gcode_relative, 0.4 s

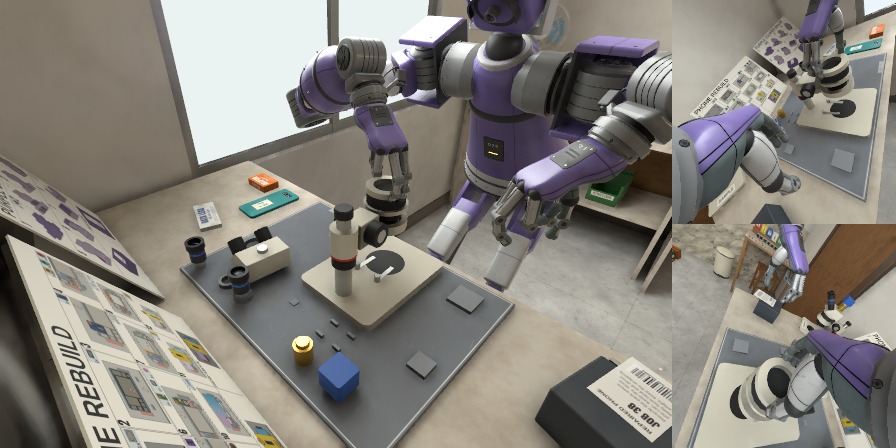R 451 -10 202, 2 0 -100, 42 91 1, 66, tips 15 7 125, 24 89 125, 6 88 125, -10 43 56. L 445 239 215, 0 0 -100, -77 64 0, 54, tips 15 -12 124, 23 -81 125, 6 -82 125, -10 -40 66. Base. Camera 932 361 514, -58 -60 -55, -72 69 -1

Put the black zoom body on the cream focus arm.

T1 G91 G1 X0.3 Y0.2 Z-9.5 A0.0 B0.0 C0.0 S51.6
T2 G91 G1 X0.0 Y0.0 Z0.0 A0.0 B0.0 C0.0 S54.8
